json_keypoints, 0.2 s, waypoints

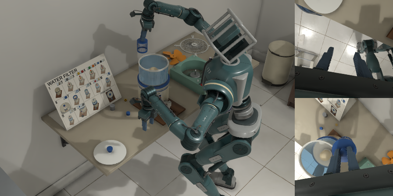R 542 -67 1127, 18 11 -98, 50 -87 0, 16. L 339 397 926, 1 -1 -100, -26 -97 0, 50. Base. Camera -133 1730 2297, 26 -72 -64, -94 -34 0
{"right": {"points": [520.4, -80.0, 1244.5, 532.9, -51.2, 1127.3, 551.0, -82.7, 1127.1]}, "left": {"points": [338.4, 398.1, 1045.7, 330.3, 363.7, 925.8, 348.4, 431.1, 925.5]}, "base": [0.0, 0.0, 0.000]}

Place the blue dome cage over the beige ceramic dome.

{"right": {"points": [480.8, -54.3, 1260.4, 494.3, -27.5, 1143.2, 510.2, -54.6, 1143.0]}, "left": {"points": [338.5, 398.2, 1045.5, 330.4, 363.7, 925.6, 348.5, 431.1, 925.3]}, "base": [0.0, 0.2, 0.000]}
